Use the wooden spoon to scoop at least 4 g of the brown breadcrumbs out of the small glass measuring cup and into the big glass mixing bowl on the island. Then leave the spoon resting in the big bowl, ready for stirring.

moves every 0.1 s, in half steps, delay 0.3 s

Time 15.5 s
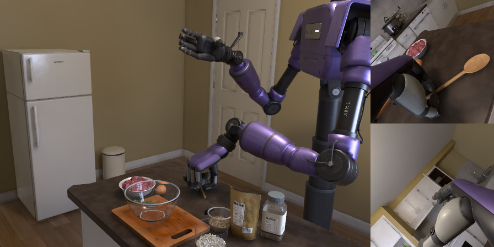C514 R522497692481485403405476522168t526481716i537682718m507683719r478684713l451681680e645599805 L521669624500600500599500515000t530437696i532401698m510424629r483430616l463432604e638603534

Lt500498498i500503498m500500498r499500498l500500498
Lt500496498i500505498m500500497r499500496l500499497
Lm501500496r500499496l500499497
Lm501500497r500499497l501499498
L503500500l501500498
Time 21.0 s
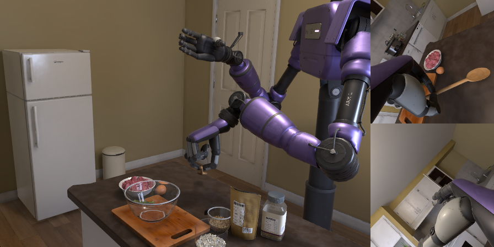C514 R522497692481485403405476522168t526481716i537682718m507683719r478684713l451681680e645599805 L518633598495598479599502486000t529434696i532406698m511422615r483426603l464433595e627585509

L498460429484520505500
L499462427484520505500
L500462428484522505500
L501466431486520505500
L500468433488520506500e511430448
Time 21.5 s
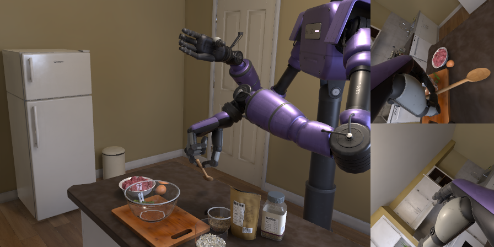C514 R522497692481485403405476522168t526481716i537682718m507683719r478684713l451681680e645599805 L517623580485593466594503467000t529434696i532406698m511422615r483426603l464433595e629572494

L501470431487520508500e513426448
L500468428486520509500e519424450
L502472430489520509500e523422455
L502472430489520509500e522416459
L502474430489518509500
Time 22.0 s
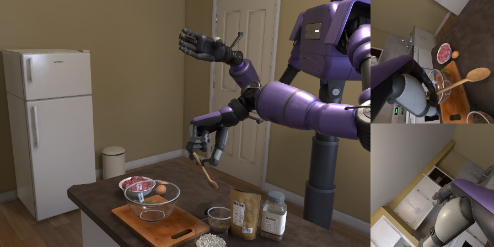C514 R522498692481485403405476522168t526481716i537682718m507683719r478684713l451681680e645599805 L515613559469585457584503445000t529434696i532406698m511422615r483426603l464433595e638545471

L500474428489518512500
L503478425489520512500
L504480424489520512500
L504482426490516510500
L506486435490514507500
